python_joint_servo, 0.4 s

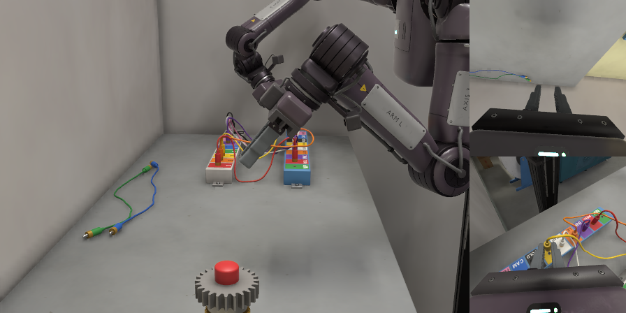R joints 105 46 -139 85 -79 55 -36, 361 -292 111, -62 37 -69, 52 86 0, 13. L joints 2 5 20 132 68 -107 100, 435 390 198, 64 0 -77, 0 100 0, 27. Torso joints 792. Base. Camera 380 1213 437, 9 -96 -28, -100 -9 -1
right.servo_j([1.839, 0.798, -2.427, 1.476, -1.374, 0.964, -0.626])
right.gripper.move(0.013)
left.servo_j([0.032, 0.086, 0.355, 2.308, 1.181, -1.874, 1.746])
left.gripper.move(0.027)
torso.move(0.792)
base.move(0.000, 0.000, 0.000)

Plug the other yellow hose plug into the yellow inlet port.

right.servo_j([1.756, 0.779, -2.417, 1.429, -1.316, 0.945, -0.619])
right.gripper.move(0.000)
left.servo_j([0.031, 0.086, 0.356, 2.310, 1.181, -1.874, 1.745])
